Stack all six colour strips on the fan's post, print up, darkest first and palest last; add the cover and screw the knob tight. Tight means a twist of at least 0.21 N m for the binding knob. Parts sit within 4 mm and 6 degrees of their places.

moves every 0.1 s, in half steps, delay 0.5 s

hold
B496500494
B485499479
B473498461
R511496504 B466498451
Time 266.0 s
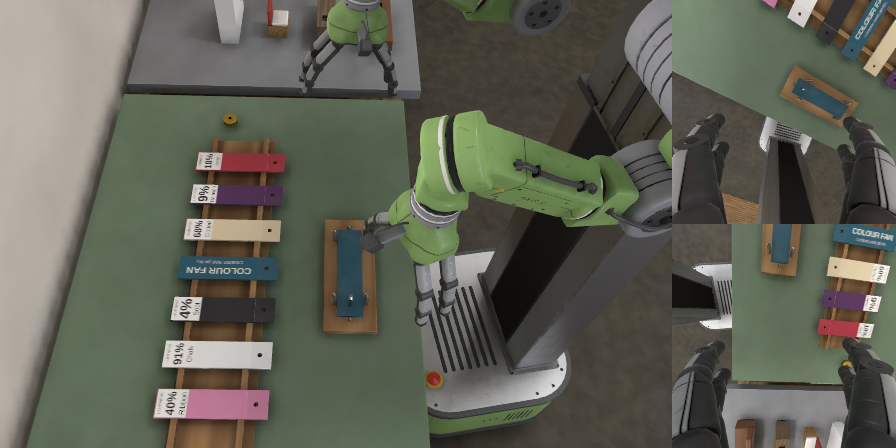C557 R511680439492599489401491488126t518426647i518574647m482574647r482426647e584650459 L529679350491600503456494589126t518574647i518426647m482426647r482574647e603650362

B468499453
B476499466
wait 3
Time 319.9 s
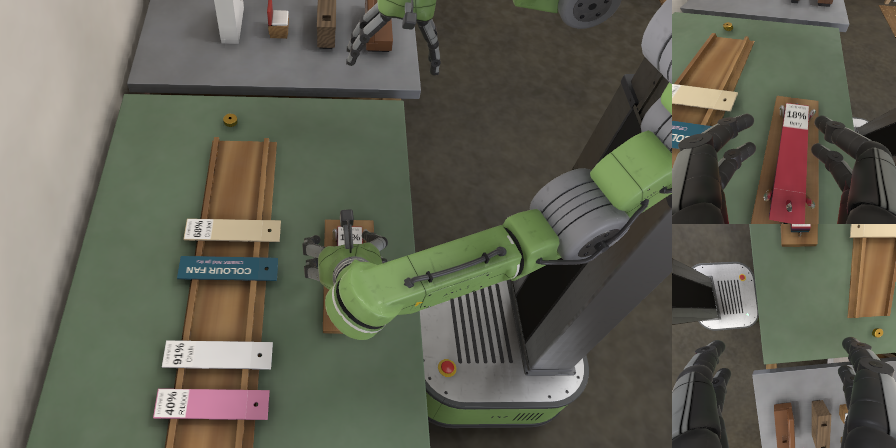C557 R531680455491599491400491503126t518426647i518574647m482574647r482426647e607650464 L506711373488570570598500517068t518542647i518458647m482458646r482542647e585661359

L457498446498460500500
L458500446498460500500
L458500446498460502500
L457498446498460502500
L456498448498460500500
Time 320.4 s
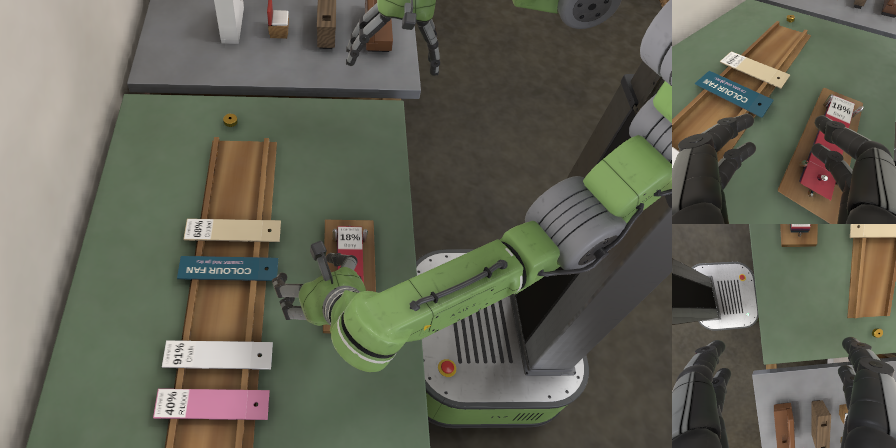C557 R531680455491599491400491503126t518426647i518574647m482574647r482426647e607650464 L494711358465570562587499549068t518542647i518458647m482458646r482542647e583662357

L456500448498460500500
L456502448498460502500
L458504448498460502500
L458504448498460502500
L458508448498460500500
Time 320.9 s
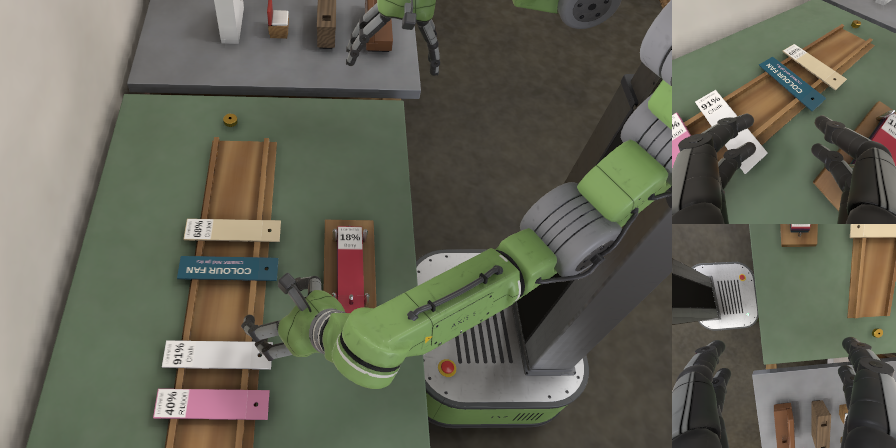C557 R531680455491599491400491503126t518426647i518574647m482574647r482426647e607650464 L483711346448571548568499574068t518542647i518458647m482458646r482542647e582663355

L456510448498460500500
L454510449498460500500
L456512450498460500500
L461508455498464502500
L470508464498472502500
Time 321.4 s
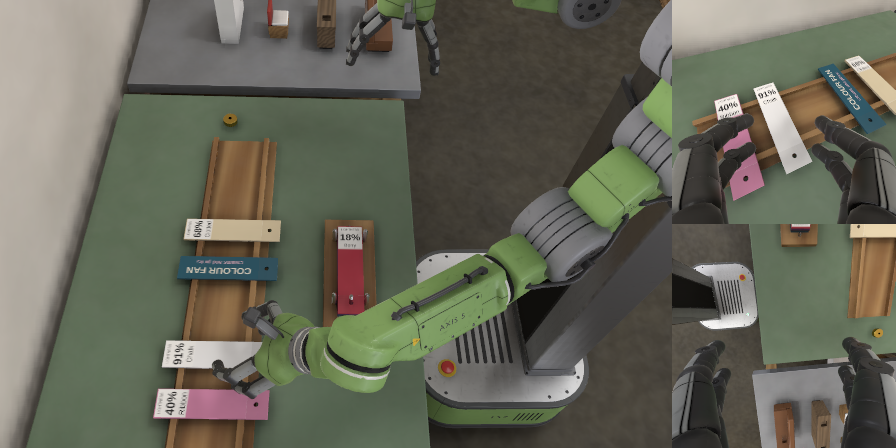C557 R531680455491599491400491503126t518426647i518574647m482574647r482426647e607650464 L471712331435571528539499592068t518542647i518458647m482458646r482542647e578663353

L481504479498482502500
hold
hold
hold
L502498500500500500500
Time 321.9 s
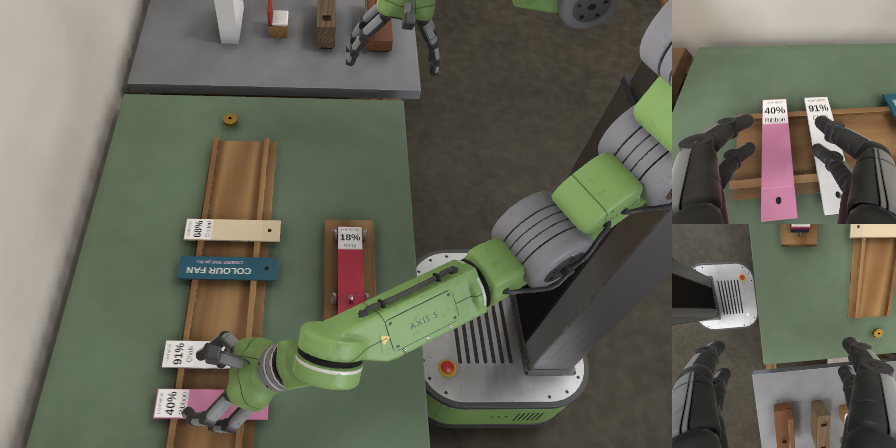C557 R531680455491599491400491503126t518426647i518574647m482574647r482426647e607650464 L458715317430571504505499600068t518542647i518458647m482458646r482542647e570661350

L502500500t500497500i500503500m500503500r500497500
L502512502t500495500i500505500m500505500r500495500
L501522504t500499500i500501500m500501500r500499500
L501526504t500489499i500515498m500515498r500485498
L504526503t500498500i500502500m500502500r500498500
L504524501500498500500t500490498i500513498m500513498r500487498
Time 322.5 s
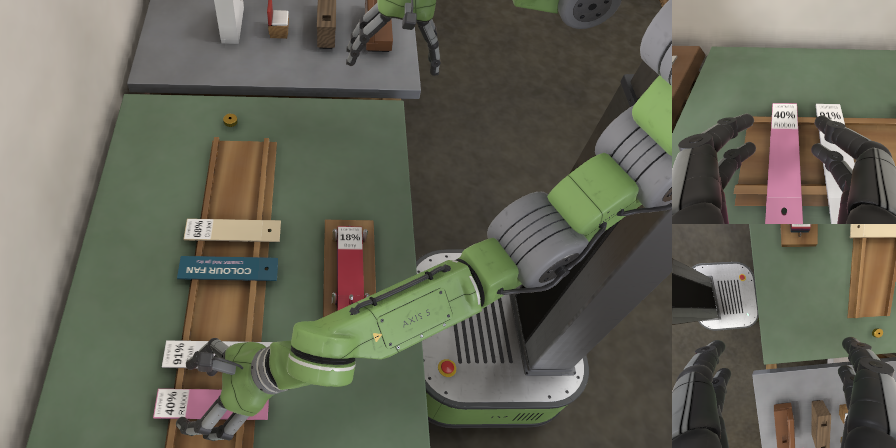C557 R531680455491599491400491503126t518426647i518574647m482574647r482426647e607650464 L457715316430571501502500600068t518542647i518458647m482458646r482542647e570661350

L502522500t500504501i500495501m500495501r500505501
Lt500504501
L502504502i500493501
hold
hold
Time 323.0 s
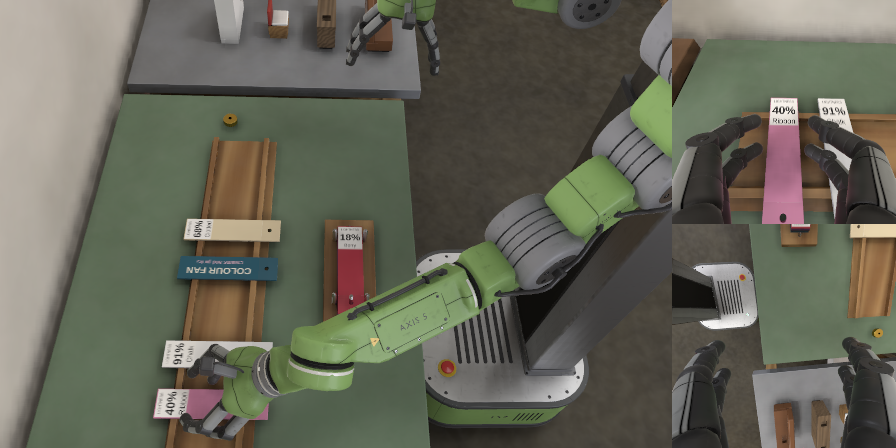C557 R531680455491599491400491503126t518426647i518574647m482574647r482426647e607650464 L457720316430571501502500600049t518533646i518468646m482468646r482532646e569662350

Lt500496500i500504500m500503500r500496500
Lt500490500i500509500m500509500r500490500
L502498500t500495499i500507499m500507499r500493499
Lt500482495i500525493m500525493r500475493
Lt500496500i500503500m500503500r500497500
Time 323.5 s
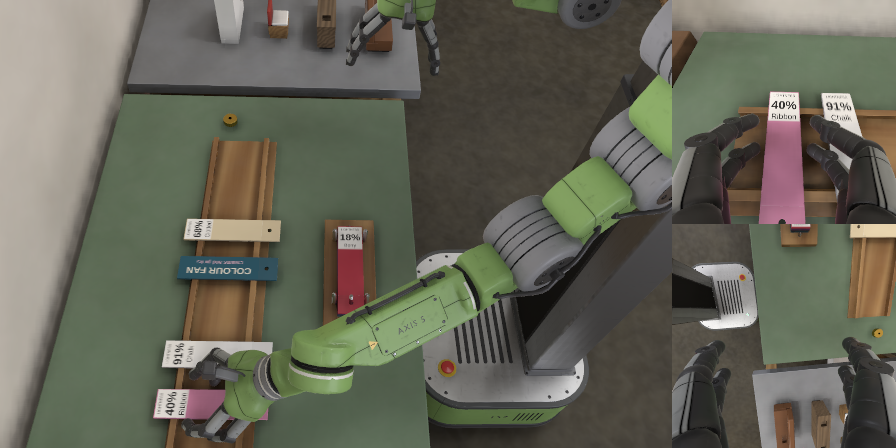C557 R531680455491599491400491503126t518426647i518574647m482574647r482426647e607650464 L457724316430571501501500600057t518536647i518464647m482464647r482536647e569663350

Lt500495499i500507499m500510498r500489498
Lt500488495i500518493m500528490r500471489
Lt500479491i500529486m500537484r500463483
L502492500t500506503i500491504m500503501r500498501
L502470502500502500500i500479508m500503501
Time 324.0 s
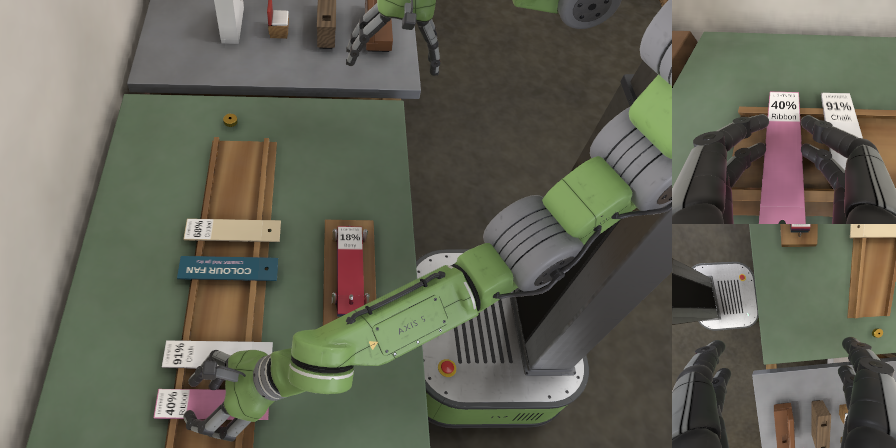C557 R531680455491599491400491503126t518426647i518574647m482574647r482426647e607650464 L457724316430571501501500600026t518522645i518481644m482472646r482527646e569663350

L505448505500504500500m500504501r500498501
L515436519500514500500t500505501i500491502m500505500r500496500
L529442533500526500500m500506499r500495499
L535462543500534500500m500507499r500494499
L539484547500538500500r500493498
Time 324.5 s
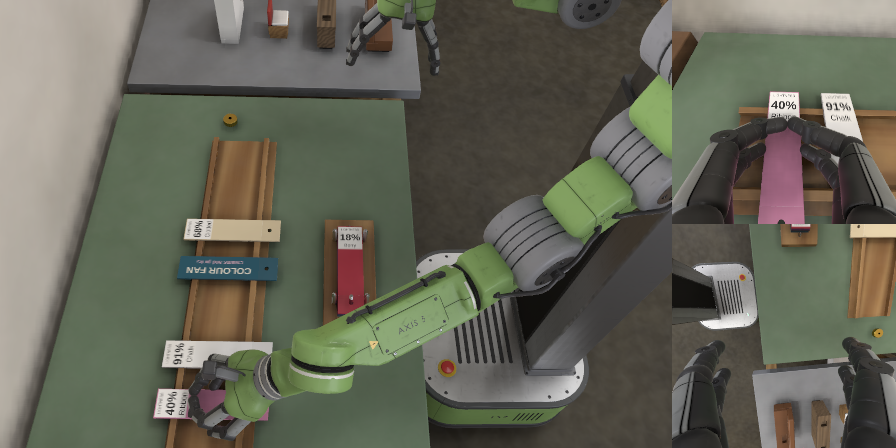C557 R531680455491599491400491503126t518426647i518574647m482574647r482426647e607650464 L457722317430571501501500600020t518520645i518484645m482471647r482528647e569663350

L540498550502540500500m500507498
L540502550502540500500m500508498r500492498
L538500549500540500500r500492498
L540500551500540500500m500509498r500491498
L540500551502540500500m500509497r500490497
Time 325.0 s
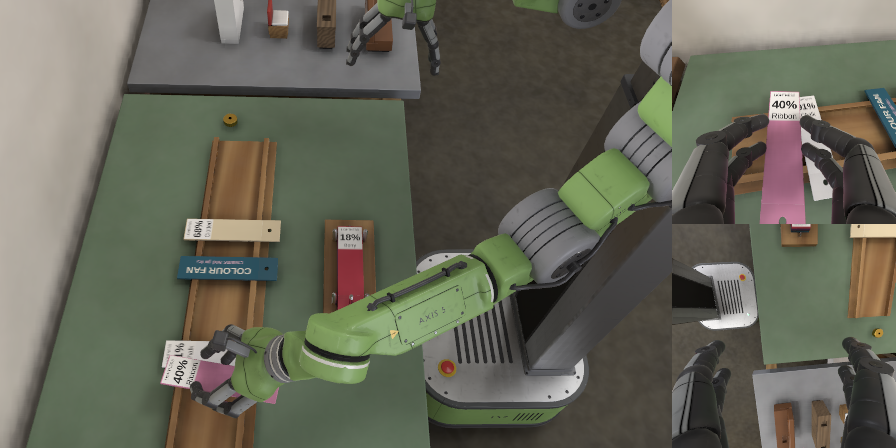C557 R531680455491599491400491503126t518426647i518574647m482574647r482426647e607650464 L464710325432571515523501597034t518525646i518475647m482472648r482529648e575662352

L540500551502540498500m500510497
L540500551502542498500r500489497
L540500551502542500500m500511497
L538502551502540500500r500488497
L538502551500540500500
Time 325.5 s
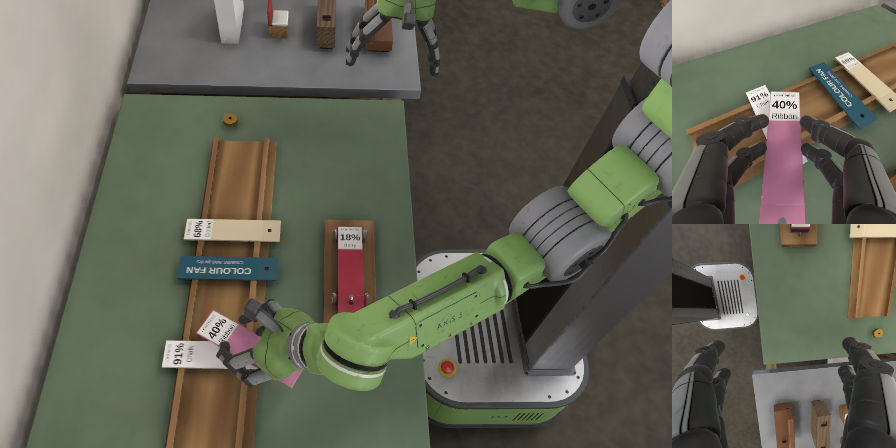C557 R531680455491599491400491503126t518426647i518574647m482574647r482426647e607650464 L474711338441571538554501584034t518525646i518475647m482472647r482528647e578662353

L540500551500540498500m500512497r500487497
L540500551500540498500
L540500551502540500500m500513497r500486497
L540500551502540500500
L538500551502540500500m500514496
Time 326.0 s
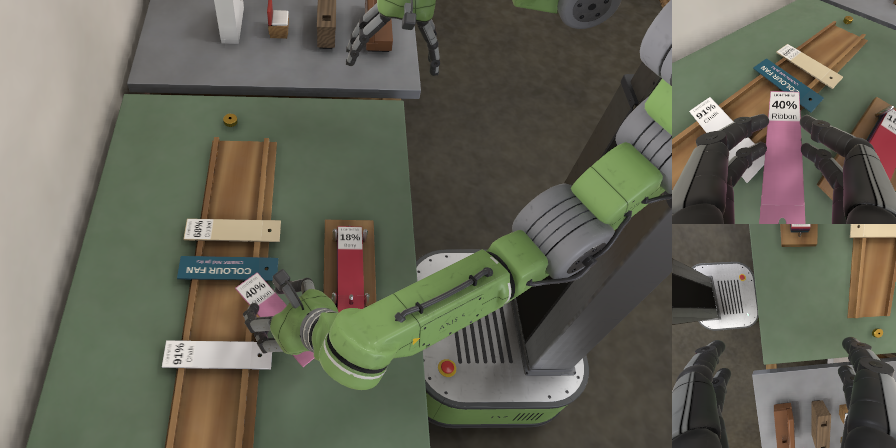C557 R531680455491599491400491503126t518426647i518574647m482574647r482426647e607650464 L483711350455571554577500563034t518525646i518475647m482472647r482528647e579661354

L538500553500540498500r500485496
L538500553500540498500m500515496
L536500549500538500500r500484496
L530500540502530500500
L524500528502522498500m500516496r500483496
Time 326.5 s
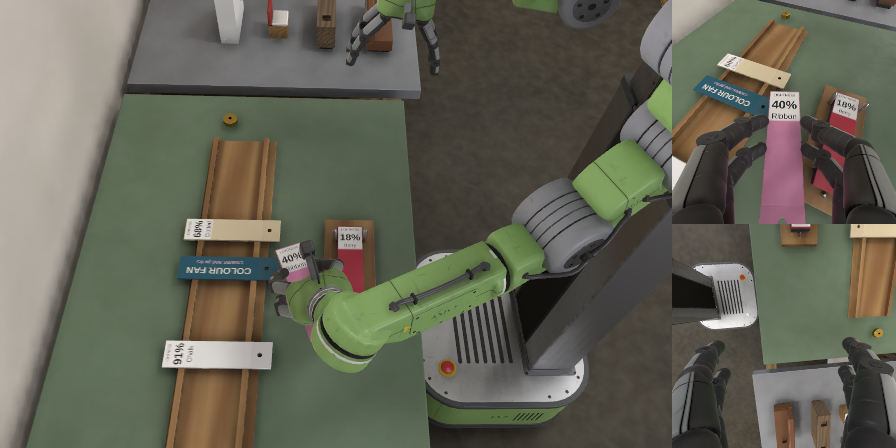C557 R531680455491599491400491503126t518426647i518574647m482574647r482426647e607650464 L494711363476571566594501534034t518525646i518475647m482472647r482528647e578660355

L513498517500514498500
L507498507m500517495r500482495
hold
hold
L504498503m500518495r500481494
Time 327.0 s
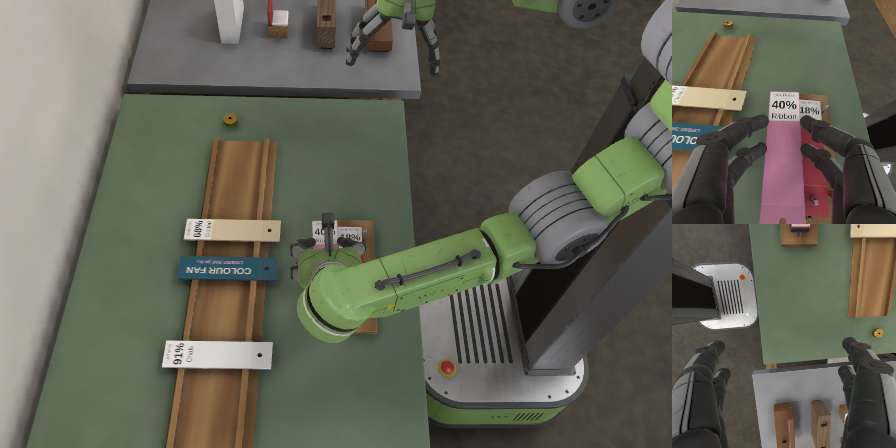C557 R531680455491599491400491503126t518426647i518574647m482574647r482426647e607650464 L503712374497571570600500504034t518525646i518475647m482473647r482527647e577659357

L517500505
L533502508500502502500m500519495
L543502507r500481494
L539502507m500520494r500480494
L526504504
L510508502m500521494
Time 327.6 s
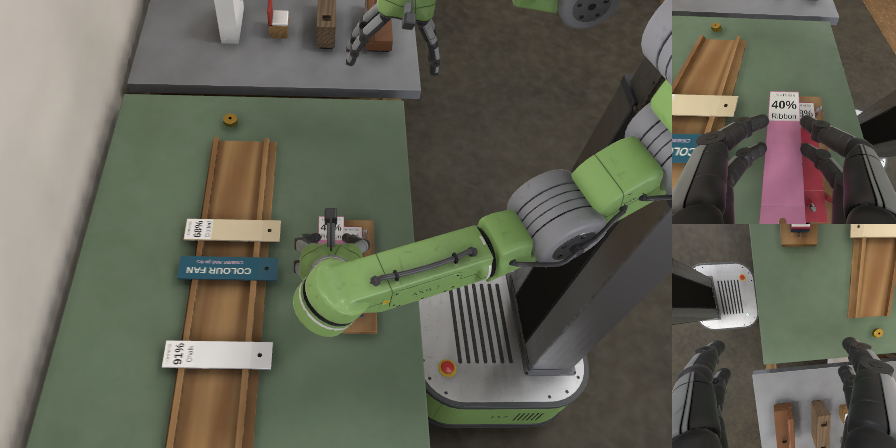C557 R531680455491599491400491503126t518426647i518574647m482574647r482426647e607650464 L505712376501571570600500499034t518525646i518475647m482473647r482527647e577659358

L502510500r500479494
L500510500r500479493
L500506502m500522493
L500502502r500478493
L502502500m500523493
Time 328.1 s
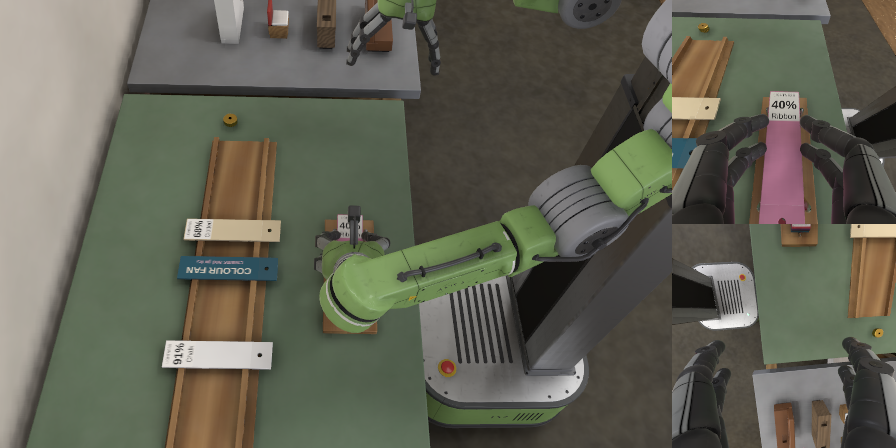C557 R531680455491599491400491503126t518426647i518574647m482574647r482426647e607650464 L513713377501572570600501499034t518525646i518475647m482472647r482527647e584659360

L503502496
L503502496m500524493
L504502499r500477493
L504502503m500524492
L503502505m500525492r500477492
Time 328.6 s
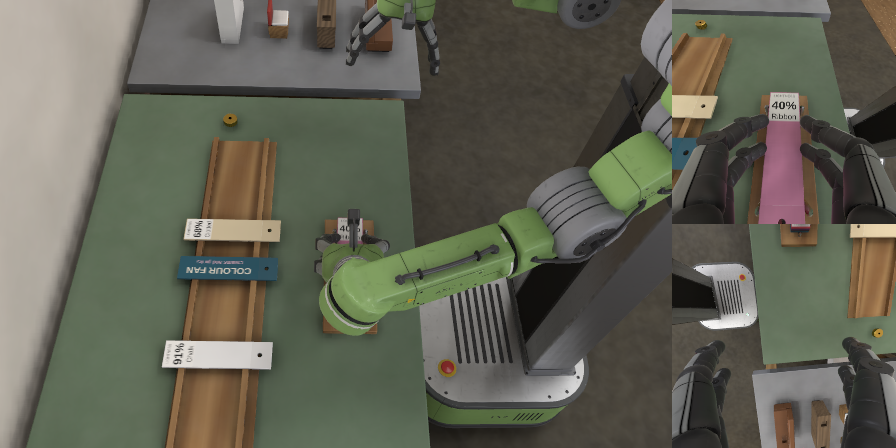C557 R531680455491599491400491503126t518426647i518574647m482574647r482426647e607650464 L512715377501571570600500498034t518525646i518475647m482472647r482527647e584660360

L502502502r500476492
L502504500
L500502498m500526491
Lr500475492
hold
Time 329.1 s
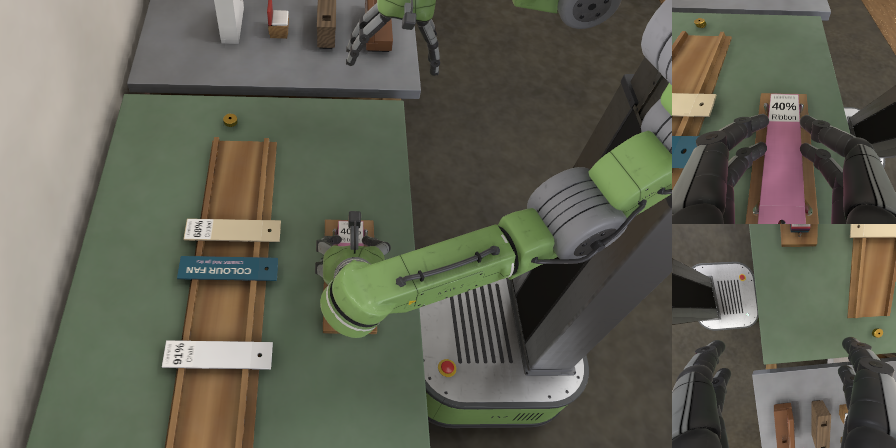C557 R531680455491599491400491503126t518426647i518574647m482574647r482426647e607650464 L513716377501571570600500499034t518525646i518475647m482473647r482527647e584660360

Lm500527491r500475491
L502498500r500474491
L502488500
L502480500m500527490
L498476500m500528490
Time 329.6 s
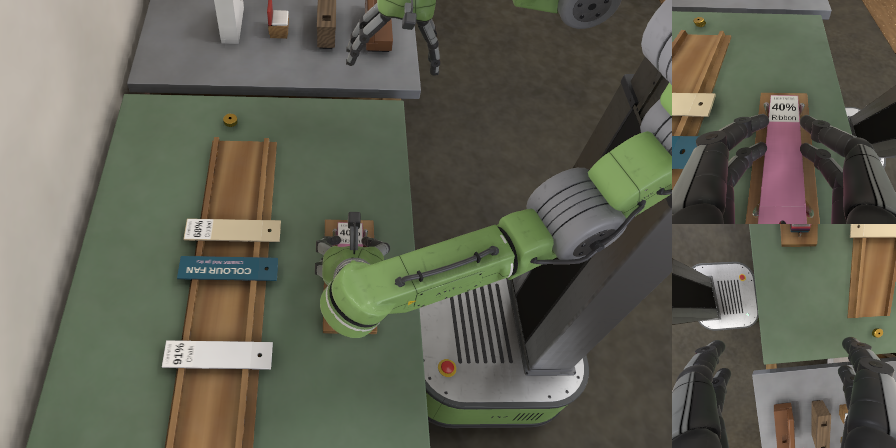C557 R531680455491599491400491503126t518426647i518574647m482574647r482426647e607650464 L513716377501572570600500498034t518525646i518475647m482473647r482527647e584661360

L490476498r500473491
L480484497r500473490
L470494495m500529489
L468502495r500472490
L472500495500498500500
L484500497
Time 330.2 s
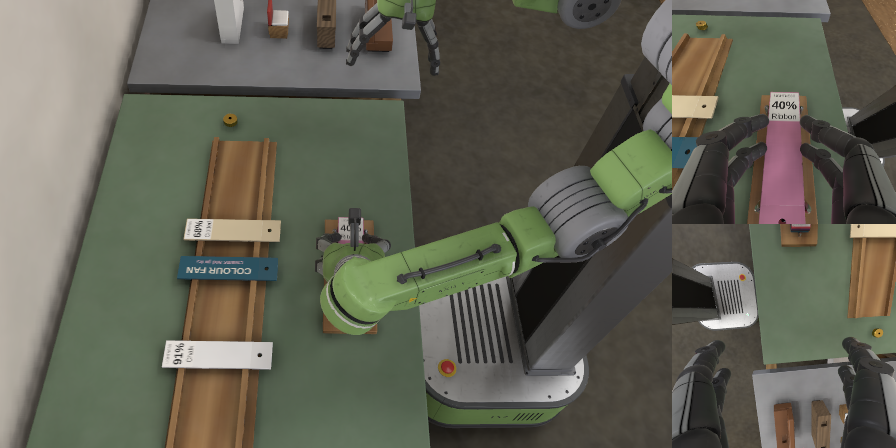C557 R531680455491599491400491503126t518426647i518574647m482574647r482426647e607650464 L512713377501572570600500499034t518525646i518475647m482473647r482527647e584659360

L492498499m500530489r500471490
Lr500471489
Lm500530488
hold
Lm500531488r500470489
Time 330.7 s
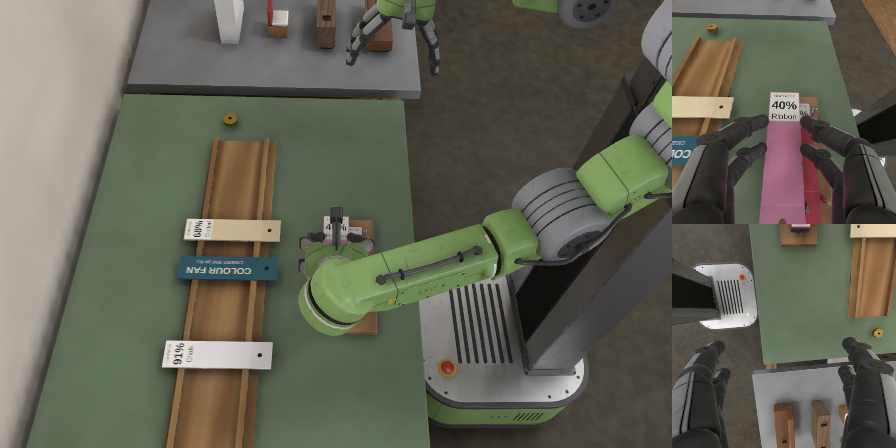C557 R531680455491599491400491503126t518426647i518574647m482574647r482426647e607650464 L505712376501571570600500499034t518525646i518475647m482473647r482527647e577658357

L504500501
L518500503e515508505
L533500508m500531488r500469488e529510509
L541502509e536508512
L539502509m500532487e532504512
L526506504
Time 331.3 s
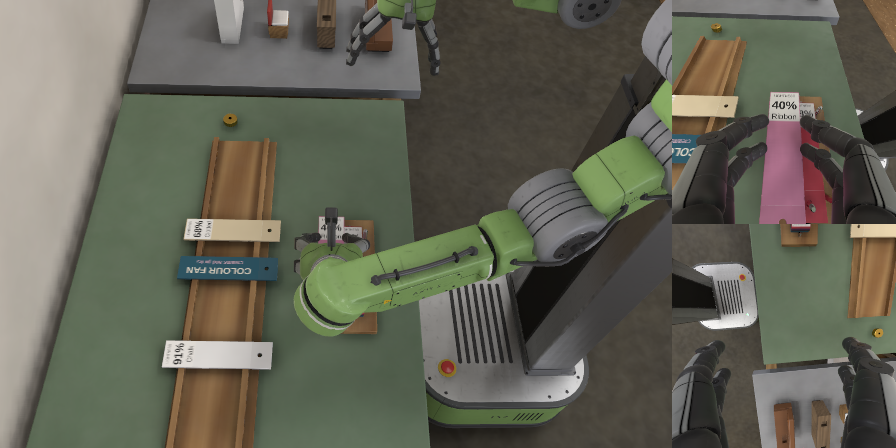C557 R531680455491599491400491503126t518426647i518574647m482574647r482426647e607650464 L504712376500571570600500499034t518525646i518475647m482473647r482527647e576658357

L512508502r500468488
L502510500m500533487
L500508500r500468487
L500506502r500467487
L499504504
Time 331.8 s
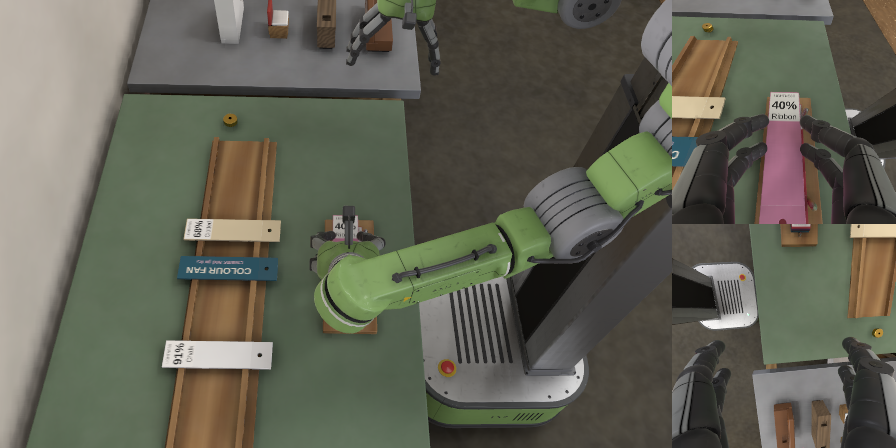C557 R531680455491599491400491503126t518426647i518574647m482574647r482426647e607650464 L511712377500572570600500500034t518525646i518475647m482473647r482527647e583660360

L500502500m500534486
L501502494
L505502493r500466486
L507502497
L505502505
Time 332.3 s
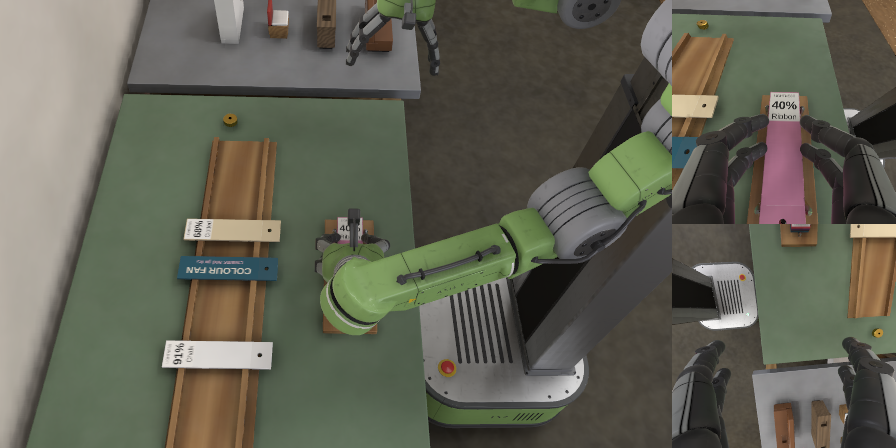C557 R531680455491599491400491503126t518426647i518574647m482574647r482426647e607650464 L512715378500571570600500499034t518525646i518475647m482473647r482527647e584661360

L503502509m500535486
L501502506m500535485
L500502500r500465485
L500502498
hold
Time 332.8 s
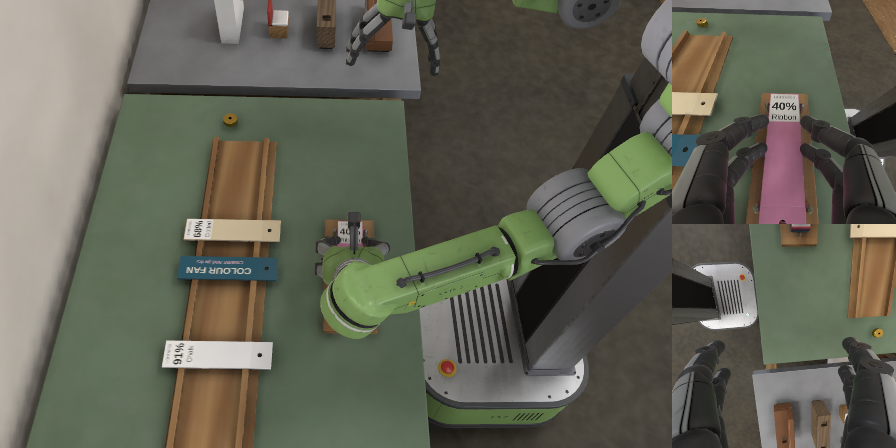C557 R531680455491599491400491503126t518426647i518574647m482574647r482426647e607650464 L513715377500571570600500499034t518525646i518475647m482473647r482527647e584661360

Lm500536485r500464485
hold
L502500500
L502508500m500536484r500464484
L502516500r500463484
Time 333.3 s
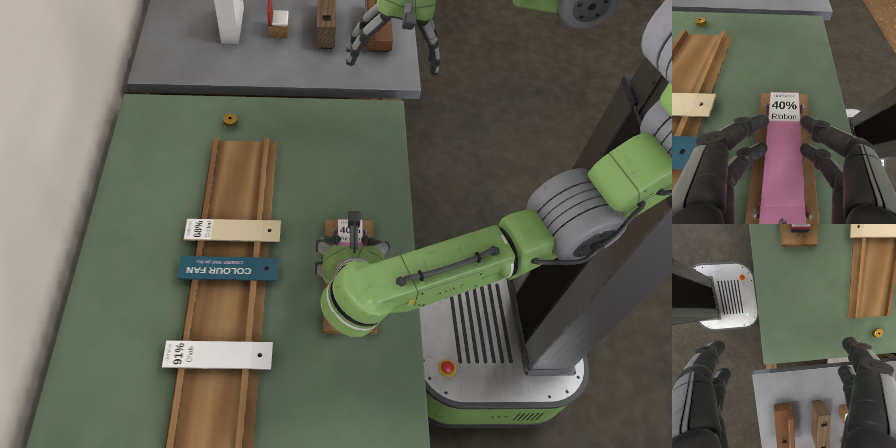C557 R531680455491599491400491503126t518426647i518574647m482574647r482426647e607650464 L513716377500571570600500499034t518525646i518475647m482473647r482527647e584661360

L502520500m500537484
L500518500
L500512500
L502504500500500500500
hold
Lr500462483
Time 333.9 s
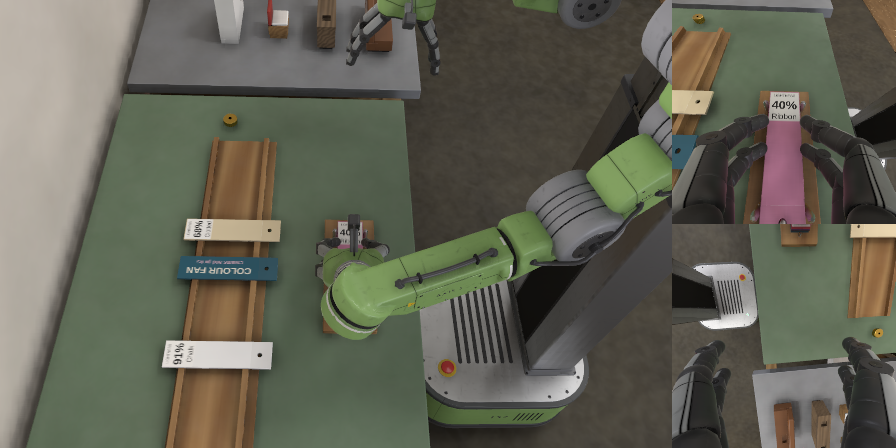C557 R531680455491599491400491503126t518426647i518574647m482574647r482426647e607650464 L513719377501571570600500499034t518525646i518475647m482473647r482527647e584662360

Lt500503500i500497500m500534484r500465484
Lt500509500i500491500m500529487r500471487
Lt500514500i500486500m500522490r500477490
Lt500514500i500486500m500517492r500482492
Lm500514493r500485493
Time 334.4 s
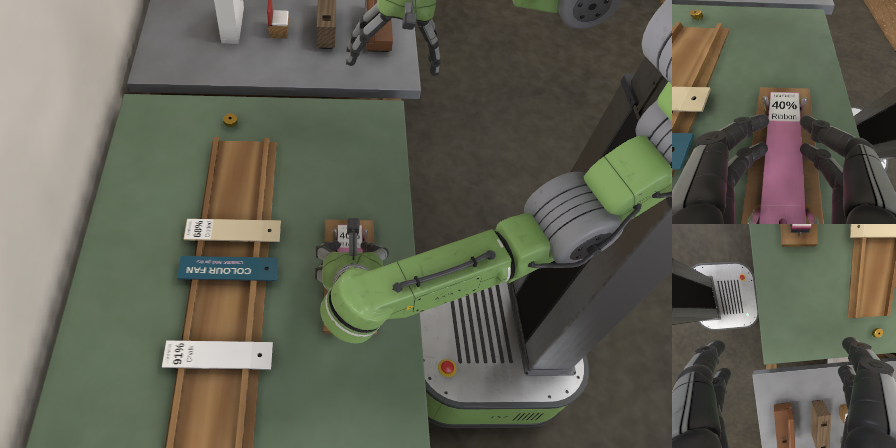C557 R531680455491599491400491503126t518426647i518574647m482574647r482426647e607650464 L513721377501571570600500499034t518525646i518475647m482474647r482527647e583663360

Lt500504500m500512495r500487495
Lm500510497r500490496
Lm500507498r500493498
Lm500505499r500495499
Lm500502500r500498500
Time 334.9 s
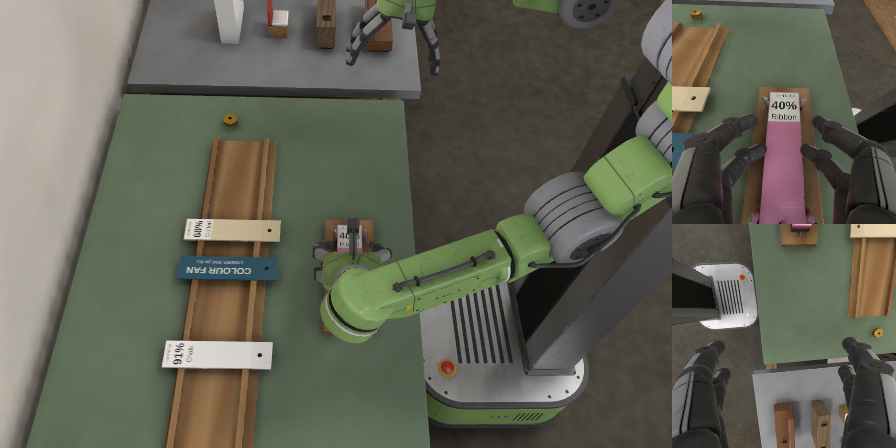C557 R531680455491599491400491503126t518426647i518574647m482574647r482426647e607650464 L513721377501571570600500499063t518540647i518461647m482473645r482527645e584663360

Lm500500501r500500501
Lm500497501r500503501
Lm500495501r500505501
Lm500493501r500507501
Lm500490501r500510501
Lm500492501r500509501
Lm500494501
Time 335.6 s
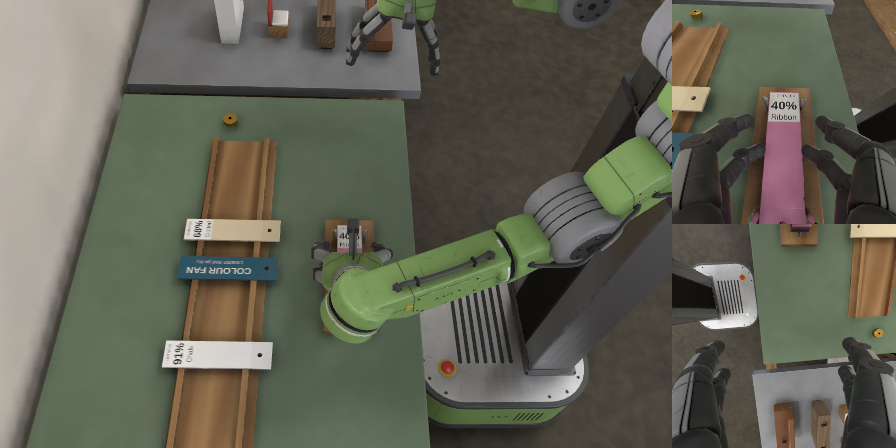C557 R531680455491599491400491503126t518426647i518574647m482574647r482426647e607650464 L513721377501571570600500499068t518542647i518459647m482471645r482529645e584663360

Lm500497500
L502494500
L502474500
L500454500500498500500
L487450504500488500500
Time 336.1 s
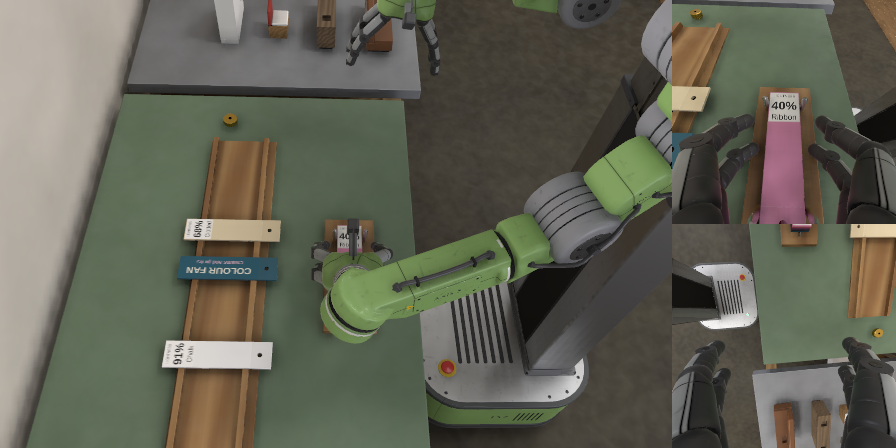C557 R531680455491599491400491503126t518426647i518574647m482574647r482426647e607650464 L512721377501571570600500499068t518542647i518459647m482460646r482540647e584663360

L474460510500476500500
L463476512500468500500
L459492513500464500500
L457498515500462500500
L459500515502462502500
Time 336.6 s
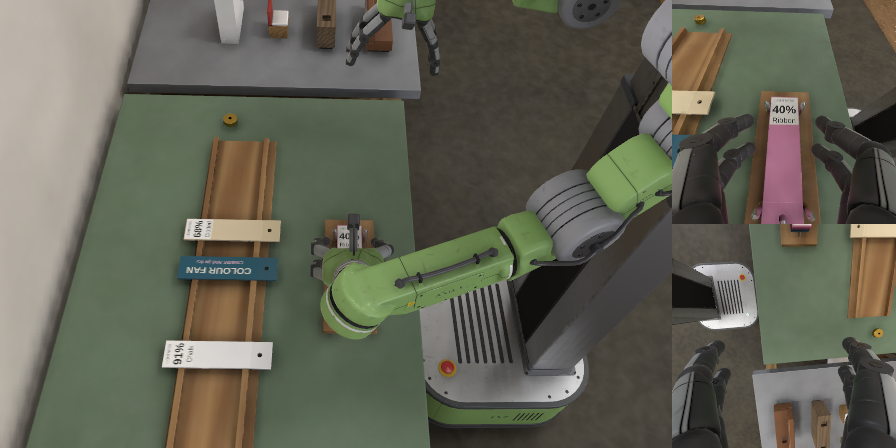C557 R531680455491599491400491503126t518426647i518574647m482574647r482426647e607650464 L512716377500571570600500500068t518542647i518459647m482458646r482542647e584661360

L459498515500460502500
L459500513500460502500
L457498515500460502500
L457500515500460502500
L457500515500460500500
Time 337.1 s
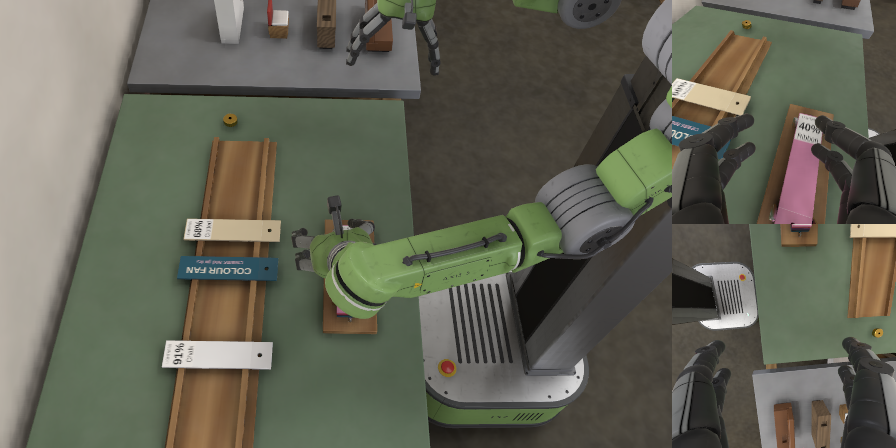C557 R531680455491599491400491503126t518426647i518574647m482574647r482426647e607650464 L501711381480572567595499530068t518542647i518458647m482458646r482542647e588661362

L457500515500462500500
L457500515498460502500
L457500515498460502500
L458500517500460502500
L457502517500460502500
